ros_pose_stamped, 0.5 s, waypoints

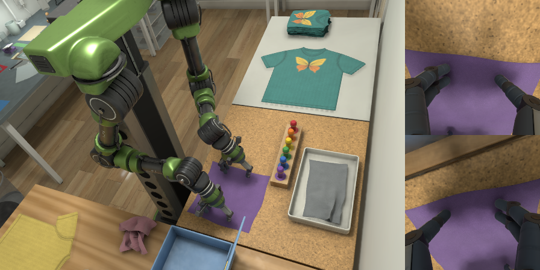R 295 -242 25, -1 0 -100, -98 21 1, 73, tips 0 -46 146, 12 45 147, -12 45 146. L 306 -51 25, -1 0 -100, 100 -6 -1, 74, tips 0 46 146, 12 -45 147, -12 -45 147. Camera 664 -714 1096, -39 56 -73, 91 37 -20
right_pose: {position: {x: 0.2954, y: -0.2417, z: 0.0247}, orientation: {x: 0.629, y: -0.777, z: -0.003, w: 0.002}}
right_gripper: {position: 0.0732}
right_thumb: {thumb_x: 0.0000, thumb_y: -0.0455, thumb_z: 0.1458}
right_index: {index_x: 0.0115, index_y: 0.0447, index_z: 0.1467}
right_middle: {middle_x: -0.0115, middle_y: 0.0448, middle_z: 0.1464}
left_pose: {position: {x: 0.3062, y: -0.0513, z: 0.0247}, orientation: {x: -0.728, y: -0.685, z: 0.003, w: 0.007}}
left_gripper: {position: 0.0739}
left_thumb: {thumb_x: 0.0000, thumb_y: 0.0462, thumb_z: 0.1457}
left_index: {index_x: 0.0115, index_y: -0.0447, index_z: 0.1467}
left_middle: {middle_x: -0.0115, middle_y: -0.0449, middle_z: 0.1468}

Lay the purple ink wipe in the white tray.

right_pose: {position: {x: 0.2947, y: -0.2434, z: 0.0146}, orientation: {x: 0.626, y: -0.780, z: -0.003, w: 0.002}}
right_gripper: {position: 0.0747}
right_thumb: {thumb_x: 0.0000, thumb_y: -0.0467, thumb_z: 0.1448}
right_index: {index_x: 0.0115, index_y: 0.0451, index_z: 0.1467}
right_middle: {middle_x: -0.0115, middle_y: 0.0452, middle_z: 0.1464}
left_pose: {position: {x: 0.3068, y: -0.0510, z: 0.0149}, orientation: {x: -0.728, y: -0.686, z: 0.001, w: 0.005}}
left_gripper: {position: 0.0743}
left_thumb: {thumb_x: 0.0000, thumb_y: 0.0465, thumb_z: 0.1457}
left_index: {index_x: 0.0115, index_y: -0.0451, index_z: 0.1467}
left_middle: {middle_x: -0.0115, middle_y: -0.0453, middle_z: 0.1468}
